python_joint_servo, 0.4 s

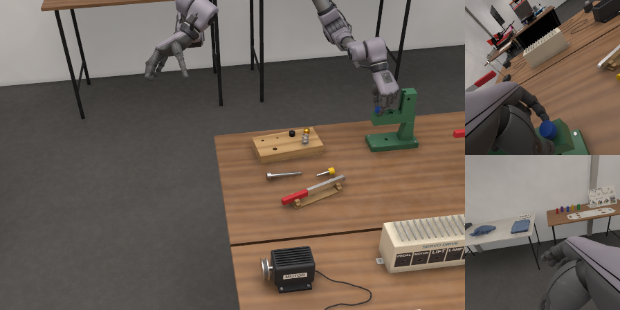R joints 60 0 81 136 103 -82, 722 -307 497, 69 -13 -71, -27 -96 -9, 96, tips 15 -12 123, 26 105 124, 5 106 125, -16 106 122, -40 102 103. L joints 10 27 96 18 -71 17, 534 450 173, 0 -1 -100, -97 -24 1, 14, tips 14 -27 124, 22 -69 126, 5 -43 68, -11 -40 60, -27 -37 55. Torso joints 570. Base. Camera 2187 -235 1330, -78 6 -62, 11 99 -4
right.servo_j([1.040, 0.000, 1.410, 2.367, 1.805, -1.437])
right.gripper.move(0.096)
right.move_thumb(0.015, -0.012, 0.123)
right.move_index(0.026, 0.105, 0.124)
right.move_middle(0.005, 0.106, 0.125)
right.move_ring(-0.016, 0.106, 0.122)
right.move_little(-0.040, 0.102, 0.103)
left.servo_j([0.183, 0.480, 1.681, 0.316, -1.236, 0.299])
left.gripper.move(0.014)
left.move_thumb(0.014, -0.027, 0.124)
left.move_index(0.022, -0.069, 0.126)
left.move_middle(0.005, -0.043, 0.068)
left.move_ring(-0.011, -0.040, 0.060)
left.move_little(-0.027, -0.037, 0.055)
torso.move(0.570)
base.move(0.000, 0.000, 0.000)

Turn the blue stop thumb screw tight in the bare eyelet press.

left.servo_j([0.351, 0.200, 1.471, -0.398, -1.550, 1.114])
left.gripper.move(0.010)
left.move_thumb(0.014, -0.030, 0.125)
left.move_index(0.022, -0.064, 0.126)
left.move_middle(0.005, -0.043, 0.075)
left.move_ring(-0.011, -0.040, 0.065)
left.move_little(-0.027, -0.037, 0.059)
